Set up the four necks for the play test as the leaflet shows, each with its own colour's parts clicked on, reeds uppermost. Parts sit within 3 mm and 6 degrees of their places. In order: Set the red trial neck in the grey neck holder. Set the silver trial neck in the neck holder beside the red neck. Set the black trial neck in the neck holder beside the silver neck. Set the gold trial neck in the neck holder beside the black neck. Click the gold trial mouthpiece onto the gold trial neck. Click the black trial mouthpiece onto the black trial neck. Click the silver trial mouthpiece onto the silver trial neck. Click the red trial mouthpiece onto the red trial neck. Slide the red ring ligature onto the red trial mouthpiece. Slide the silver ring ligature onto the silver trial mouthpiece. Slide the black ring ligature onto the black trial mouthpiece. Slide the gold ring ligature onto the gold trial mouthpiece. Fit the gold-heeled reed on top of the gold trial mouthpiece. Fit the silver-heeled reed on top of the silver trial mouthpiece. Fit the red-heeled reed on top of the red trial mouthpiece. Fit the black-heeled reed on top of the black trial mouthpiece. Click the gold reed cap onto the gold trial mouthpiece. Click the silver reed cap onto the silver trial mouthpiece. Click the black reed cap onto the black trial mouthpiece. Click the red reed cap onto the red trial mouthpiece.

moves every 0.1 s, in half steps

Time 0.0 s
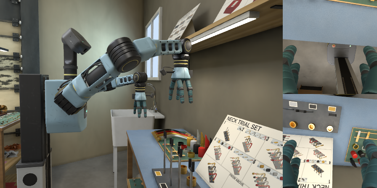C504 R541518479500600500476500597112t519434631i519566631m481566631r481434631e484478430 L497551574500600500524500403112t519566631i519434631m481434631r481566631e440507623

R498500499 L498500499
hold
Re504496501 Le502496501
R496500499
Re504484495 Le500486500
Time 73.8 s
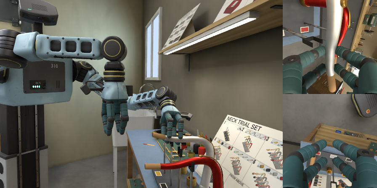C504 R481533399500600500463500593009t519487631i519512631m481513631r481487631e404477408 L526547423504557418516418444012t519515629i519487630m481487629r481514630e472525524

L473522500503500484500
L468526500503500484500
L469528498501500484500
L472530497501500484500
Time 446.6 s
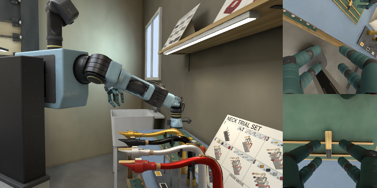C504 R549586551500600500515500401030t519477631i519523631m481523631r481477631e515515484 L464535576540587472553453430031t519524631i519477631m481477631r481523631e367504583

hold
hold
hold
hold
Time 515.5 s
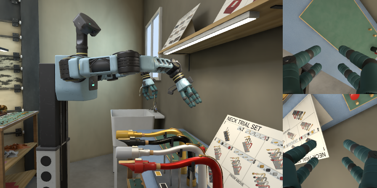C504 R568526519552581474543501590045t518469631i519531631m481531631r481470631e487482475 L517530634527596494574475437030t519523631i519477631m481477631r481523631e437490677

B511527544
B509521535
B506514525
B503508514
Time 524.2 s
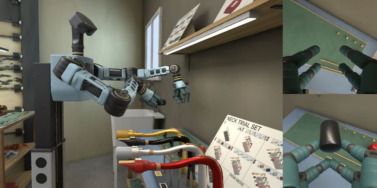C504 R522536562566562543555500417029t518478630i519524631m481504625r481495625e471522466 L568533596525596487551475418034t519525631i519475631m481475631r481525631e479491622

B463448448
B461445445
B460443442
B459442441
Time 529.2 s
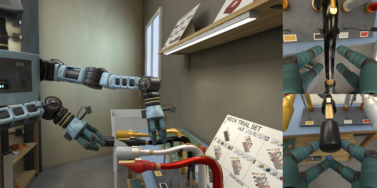C504 R462559443578562507509500400029t518478630i519524631m481504625r481495625e364530386 L516556450516596477508476403022t519519631i519480631m481480631r481519631e443498505

Lt500495500i500504500m500505500r500496500
Lt500495500i500504500m500504500r500496500
Lt500495500i500504500m500504500r500496500
Rt501533484i500449460 Lt500501500i500499500m500499500r500496500
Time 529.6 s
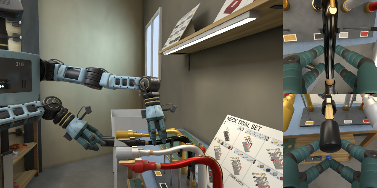C504 R462559443578562507509500400029t518478630i519524631m481504625r481495625e364530386 L516556450516596477508475403016t519515632i519483631m481484631r481515631e443498505

Lr500498501
Lt500486494i500520491m500520491r500482492
Lt500474486i500537478m500536478r500466478
Lt500468480i500545467m500544467r500458466
hold
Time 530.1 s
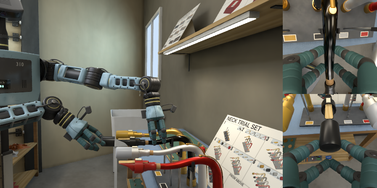C504 R462559443578562507509500400029t519478630i519523630m481504625r481495625e364530386 L516556450515596477508476403012t519513630i519485630m481486630r481512630e443498505

Lr500459468
Lt500470482
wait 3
R514498502500498500500
R532500504499496502500
R545502504 L492498504
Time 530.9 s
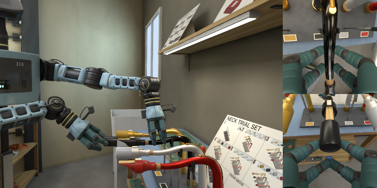C504 R465559444578562508510499401029t519478630i519523630m481504625r481495625e365529387 L516556450516596477508476403012t519513630i519485630m481486630r481512630e443498505

R547506505
R544506506 L491498503
R542504507
R532500504e524488518 L489498503
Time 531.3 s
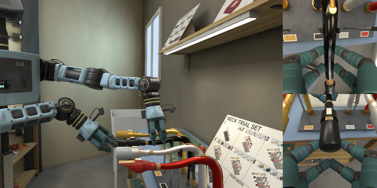C504 R474560444577563508510499401029t519478630i519523630m481504625r481495625e370528392 L516556450516596477508476403012t519513630i519485630m481486630r481512630e444498506

R518500504e518488510
R510498503e511492506 L487498502
R508498501
R510498501 L485498501
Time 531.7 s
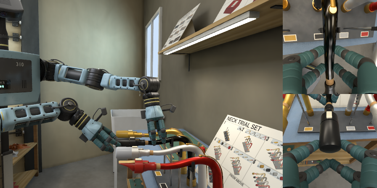C504 R475560445578563508511500401029t519478630i519523630m481504625r481495625e372527393 L516556450516596477508476403012t519513630i519485630m481486630r481512630e444499507

R512498502
R512498502
Rt500536480i500451465
hold
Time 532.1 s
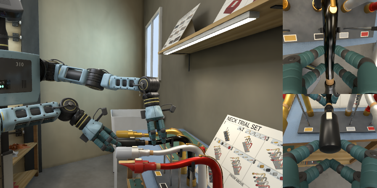C504 R476560445578562508511500401029t518478630i519523630m481504625r481495625e373527393 L516556450516596477508476403012t519513630i519485630m481486630r481512630e444499508

hold
hold
R502498501t501519493i500470488m500484490r500517490 L491498501t499483492i500525487m500524487r500476487
R496498501t500499500i500499500m500501500r500501500 L495496503t500499500i500499500m500501500r500501500
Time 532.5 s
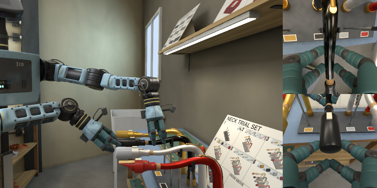C504 R476560445578562508511500401029t518479629i519524630m481504625r481495625e373527393 L516556450516596477508476403012t519513630i519485630m481486630r481512630e444499507

R496498501t500497500i500502500m500502500r500498500 Lt500502500i500498500m500498500r500502500
R492498499t500496500i500503500m500504500r500496500 L495494503t500504500i500496500m500496500r500504500
R473498498t500492501i500507500m500514503r500485503 L491472508t500507500i500493500m500493500r500508500
R452492493t500491501i500508500m500518504r500482504 L487442513t500508500i500493500m500492500r500509500
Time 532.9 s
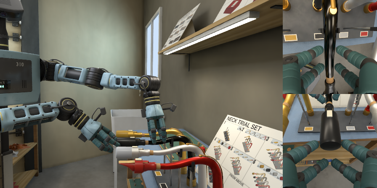C504 R474560445578563508511499401041t518472630i519529631m481513626r481487627e372527392 L516554450516596477508475403023t519519631i519480631m481481631r481519631e444498506

R435478487496496501500t501495501i500505500m500518505r500482504 L486412523t500505500i500496500m500495500r500506500
R430462482489488503500t501500500i500500501m500513503r500487502e471482447 L490398537
R436446469475472507500i500498500m500508502r500492501e481454435 L502412566
R445436455460458508500t500501500m500505501r500495501e487430429 L510438598
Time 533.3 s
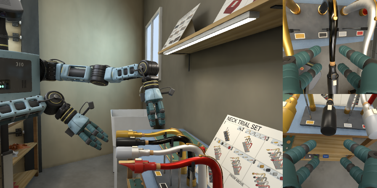C504 R463553441576565510520491402045t519470631i519531631m481528630r481472630e366525384 L516539458516596477508475403030t519523631i519477631m481477631r481523631e447494518

R453432445446446510500 L520466628
R454434441439438512500 L524484646
R460438441437434513500 L525492657
R467444441436434515500 L526494655
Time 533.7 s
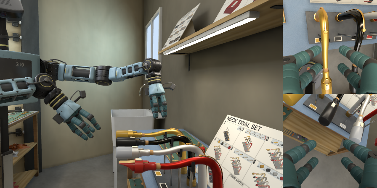C504 R455543431568573511553462424045t519469631i519530631m481530631r481470631e364511372 L520536483516596477508475403030t519523631i519477631m481477631r481523631e448494536

R477450440434434515500 L522494646
R488452439434432515500m500501500 L520496628t499500500
R496456440434432515500 L512496586
R504460442437434513500
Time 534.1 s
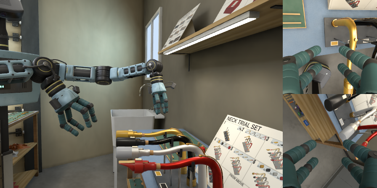C504 R454535421558581506579446470045t519469631i519530631m481530631r481470631e363499368 L524535503515596476508475404030t518523631i519477631m481477631r481523631e446493547

R512464443437434513500e514442502 L499498510
R520468443435434513500e518446508
R526470445435434513500e525452514 L496498499
R531474449435434513500e527458519 Le502500492
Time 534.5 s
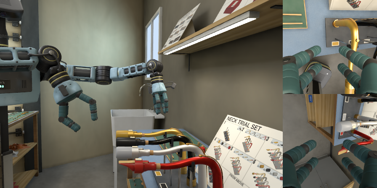C504 R458530411551586495584451523045t519469631i519530631m481530631r481470631e366489369 L524535503515596477508475403030t518523631i519477631m481477631r481523631e446493548

R541476450436434511500
R552482449436434511500
R564488451436434511500
R568492452436436511500
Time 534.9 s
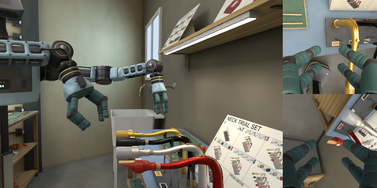C504 R467527402549585482568475569045t519469631i519530631m481530631r481470631e372484374 L524535503516596477508475403030t518523631i519477631m481477631r481523631e446493548

R564494458442442511500
R553494465451450507500
R535494478467468504500
hold
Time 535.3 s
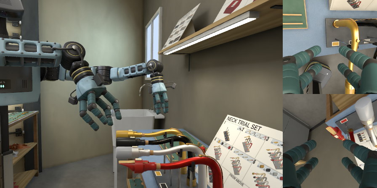C504 R476527396551582474547499588045t519469631i519530631m481530631r481470631e377482380 L524535503515596477508475403030t518523631i519477631m481477631r481523631e446493548

hold
hold
hold
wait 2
L497498497
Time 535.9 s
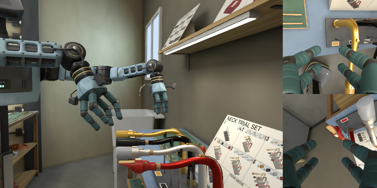C504 R477526396552581473547500589045t519469631i519530631m481530631r481470631e378482380 L524535503515596477508475403030t518523631i519477631m481477631r481523631e446493548

L497498495
hold
hold
hold
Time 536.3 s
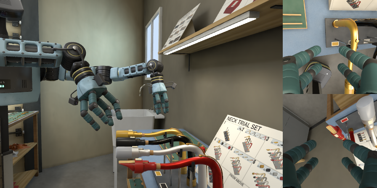C504 R477526396552581473547500588045t519469631i519530631m481530631r481470631e378482380 L525535503515596477508475403030t518523631i519477631m481477631r481523631e446493547

hold
B503503504
B509508512
L499500502 B517515522
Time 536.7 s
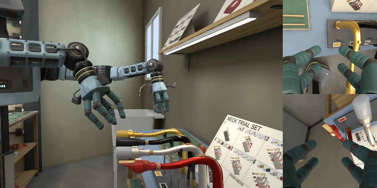C504 R480526399553581474545499590045t519469631i519530631m481530631r481470631e381482381 L526534507516596477510476404030t518523631i519477631m481477631r481523631e447493549

B525521532
B532528541
B538534549
B542539555
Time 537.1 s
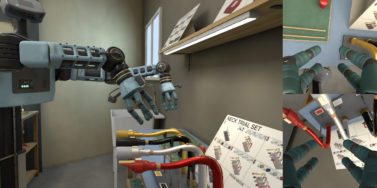C504 R510527423555581481533500594045t519469631i519530631m481530631r481470631e409482392 L541535536519596480522476406030t518523631i519477631m481477631r481523631e456493565

B545542560
B547544564
B548545566
B548546566
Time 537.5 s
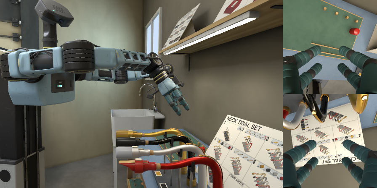C504 R544527466558581492514500599045t519469631i519530631m481530631r481470631e451482414 L554535583522596483540476412030t518523631i519477631m481477631r481523631e464493594

B548545564
B546542560
B542538555
B536534549
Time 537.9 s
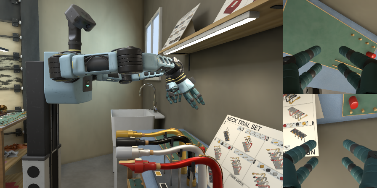C504 R569527510558581501497500600045t519469631i519530631m481530631r481470631e487482444 L559536627525596487554475420030t518523631i519477631m481477631r481523631e468493623

B531528542
B525522533
B518516523
B510509513
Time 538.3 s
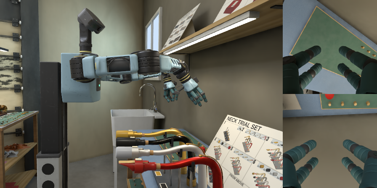C504 R578527534558581507488500599045t519469631i519530631m481530631r481470631e505482463 L557536649526596489561475425030t518523631i519477631m481477631r481523631e467493640

hold
hold
hold
hold
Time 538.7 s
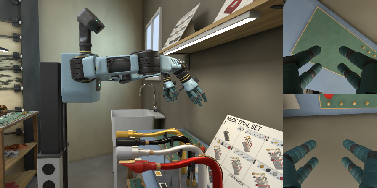C504 R578526533558581507488500599045t519469631i519530631m481530631r481470631e506482464 L556535649526596490561475425030t518523631i519477631m481477631r481523631e467493641

hold
hold
hold
hold
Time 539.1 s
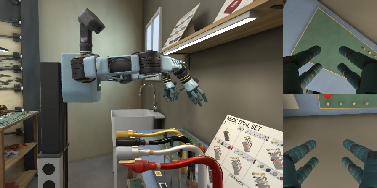C504 R578527535558581507488500599045t519469631i519530631m481530631r481470631e506482465 L557536650526596490562475425030t518523631i519477631m481477631r481523631e468493641

hold
R494528487
R495562484
R495600484
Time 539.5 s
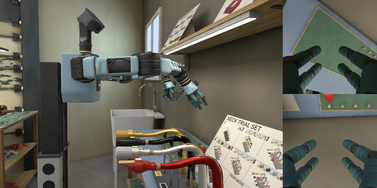C504 R578533533558581507488500599045t519469631i519530631m481530631r481470631e506484464 L557535650526596490562475425030t518523631i519477631m481477631r481523631e467493641

R497620491
R496632494
R497636497e500558521
R496636499
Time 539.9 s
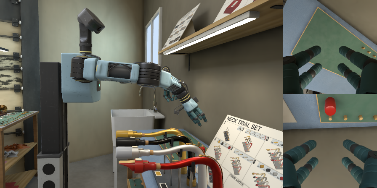C504 R578556532558581507488500599045t519469631i519530631m481530631r481470631e506494464 L557535649526596490562475425030t518523631i519477631m481477631r481523631e467493641

R496634499
R495622496
R495602496
R497564497
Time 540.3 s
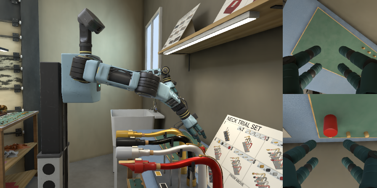C504 R578576532558581507488500599045t519469631i519530631m481530631r481470631e505504469 L557535650526596490562475425030t518523631i519477631m481477631r481523631e467493641

hold
hold
hold
hold
R508512501
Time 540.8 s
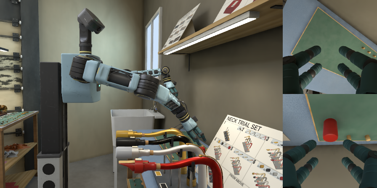C504 R578578532558581507488500599045t519469631i519530631m481530631r481470631e504506470 L557535649526596490562475425030t518523631i519477631m481477631r481523631e467493641

R518526502
R526538504500502500500
R530540503
R527538502
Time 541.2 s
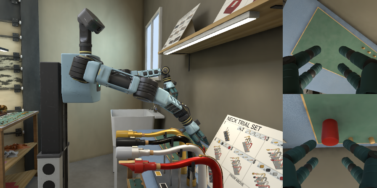C504 R582584533557582506489500599045t519469631i519530631m481530631r481470631e503510476 L557535649526596490562475425030t518523631i519477631m481477631r481523631e468493641

R521530500t500504500i500495500m500495500r500505500
R511518499
Rt500504500
Rt500504500i500496500m500496500r500504500
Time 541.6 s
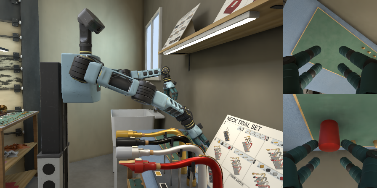C504 R585588534558581506489500599038t519472631i519527631m481527631r481473631e501513482 L557535650526596490562475425030t518523631i519477631m481477631r481523631e467493641

Rt500504500i500493499m500493499r500507499
Rt500516495i500475491m500475491r500525491
Rt500528487i500458477m500459477r500541477
Rt500531485i500456473m500461475r500539475
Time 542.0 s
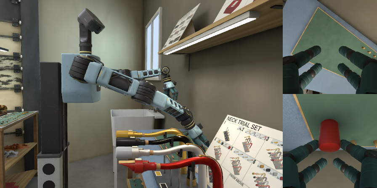C504 R585588534558581506489500599030t519477630i519523630m481506625r481494625e501513482 L557535649526596490562475425030t518523631i519477631m481477631r481523631e468493641

Rm500476483r500524483
Rt500531484i500453467m500474481r500526481
R497494497i500452466m500474480r500526480 L499498491t500502500i500498500m500498500r500502500
R497478497 L509496465500494500500
R497456497t500531484 L520496431500490500500
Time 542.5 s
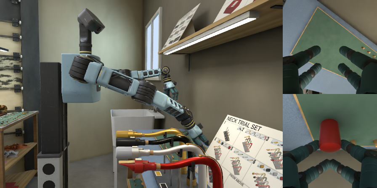C504 R585587534558581506489500599029t519478629i519523630m481505624r481495624e501512482 L557535648526596490562475426032t518524631i519476631m481476631r481524631e468493641

R495424496502500501500e520458471 L534494393500484500500
R493402496505504504500 L542492369500480500500
R485394500515516511500 L547492355501478498500
R475400505528532517500 L547492353501476498500
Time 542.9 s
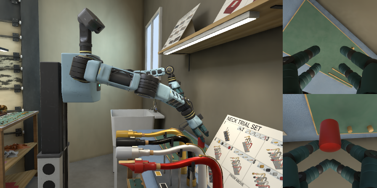C504 R585575534557582507490498600029t518478629i519523630m481505624r481495624e504504475 L564535632527596492569476432034t518525631i519475631m481475631r481525631e474493635

R465414512544548527500 L547494353500476500500
R458428514554560534500 L546492357500476500500
R453438514559566538500e502488469 L540492370500480500500
R451442516561566540500e498494466 L534494389501484498500
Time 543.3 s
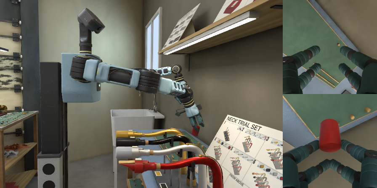C504 R578560536545588515526471592029t518478629i519523630m481505624r481495624e505500468 L573534604527596497579476443034t518525631i519475631m481475631r481525631e484492621

R451442516561568540500e497496463 L519494428499490497500
R450442518562568541500 L507496466
R450444518562568541500 L499498491
R448444519563568539500
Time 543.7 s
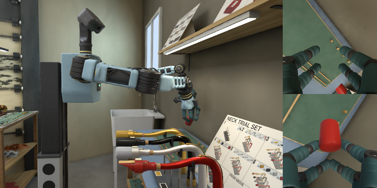C504 R570550539534589532566454559029t518478629i519523630m481505624r481495624e504500461 L576533595528596498581475447034t518525631i519475631m481475631r481525631e487491615

R448444517563568539500 L496500501500500500500
R449446515563568539500
R451446516562568541500
R451446516561566540500e479518453 L496498499
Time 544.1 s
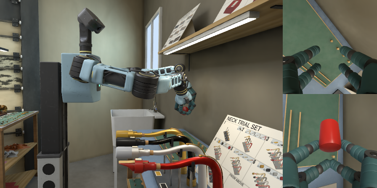C504 R561541543531580551591459509029t518478629i519523630m481505624r481495624e501504451 L576533595528596498581475447034t518525631i519475631m481475631r481525631e487491615

R448446517561566540500e479518455
R448446517561566539500
R453452516556560535500
R460460514547550530500
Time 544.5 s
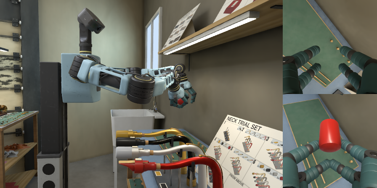C504 R553531546537567564591486462029t518478629i519523630m481505624r481495624e498507444 L576533595528596498581475447034t518525631i519475631m481475631r481525631e487491614

R472474510531532521500
R486486504
hold
hold
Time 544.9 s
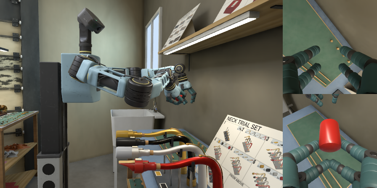C504 R550528547541562567586500448029t518478629i519523630m481505624r481495624e496509442 L576533595528596498581475447034t518525631i519475631m481475631r481525631e487491614

hold
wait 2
R496498501 L496498501
L495498503
hold
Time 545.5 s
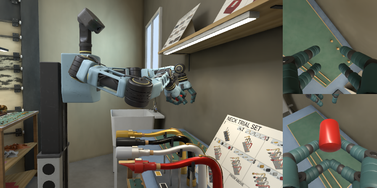C504 R550528547540562567586500448029t518478629i519523630m481505624r481495624e496509442 L576533595528596498581475447034t518525631i519475631m481475631r481525631e487491614

hold
hold
hold
B499498495
Rt500531485i500452465 B497494485
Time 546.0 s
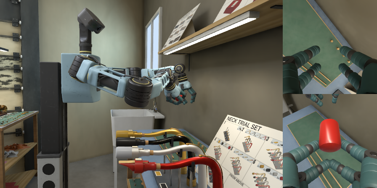C504 R550528547541562567585500448029t518478629i519523630m481505624r481495624e496509442 L576533595528596498581475447034t518525631i519475631m481475631r481525631e487491614

B494489474
R496498492 B491484464
B489480454
B487476445
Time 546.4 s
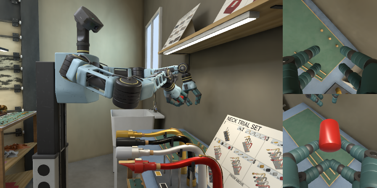C504 R549528527547562563580500440029t518478629i519523630m481505624r481495624e484509427 L580533572528596495575475439034t518525631i519475631m481475631r481525631e492491600

B485473438
B483471432
B481469426
B480467421
